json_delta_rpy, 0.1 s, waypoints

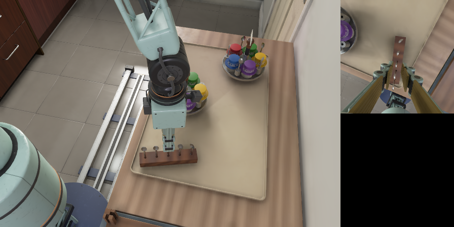R 224 -487 952, 0 0 -100, -95 -31 0, 25. Camera -180 -590 1684, 57 13 -81, 23 -97 0

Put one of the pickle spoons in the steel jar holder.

{"arm": {"position": {"x": -0.1, "y": 0.6, "z": -22.3}, "rotation": {"roll": -0.1, "pitch": 0.0, "yaw": 0.0}}}
